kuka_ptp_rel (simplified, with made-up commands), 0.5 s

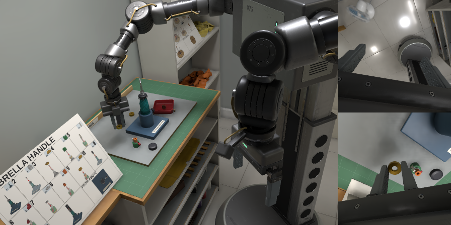R joints 87 24 -124 66 -56 11 -129, 611 -299 106, 1 -1 -100, -100 8 -1, 25. L joints -36 130 29 112 -65 24 140, 454 442 382, 0 0 -100, 0 -100 0, 110. Torso joints 840. Base. Camera 757 845 902, -26 -79 -56, -92 37 -10

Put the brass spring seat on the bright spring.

R: PTP_REL {A1 13.00, A2 9.54, A3 3.98, A4 20.62, A5 -9.65, A6 -0.79, A7 6.97}
R: GRIP(19.9)
